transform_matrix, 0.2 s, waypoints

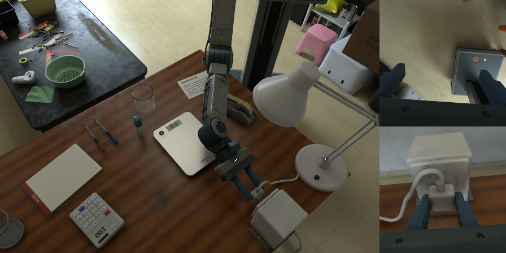R 857 -105 836, 66 65 -38, 70 -71 0, 35. L 450 379 1079, 0 0 -100, 0 -100 0, 110. Camera 1207 -254 1641, -57 -7 -82, -12 99 0
right matrix: 0.273 0.704 0.655 0.857 0.268 -0.710 0.651 -0.105 0.924 -0.002 -0.383 0.836; gripper: 0.035
left matrix: 1.000 0.000 -0.002 0.450 0.000 -1.000 0.000 0.379 -0.002 0.000 -1.000 1.079; gripper: 0.110

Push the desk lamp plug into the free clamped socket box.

right matrix: 0.272 0.703 0.657 0.860 0.267 -0.711 0.650 -0.102 0.925 -0.002 -0.381 0.836; gripper: 0.026
left matrix: 1.000 0.000 -0.001 0.451 0.000 -1.000 0.000 0.379 -0.001 0.000 -1.000 1.079
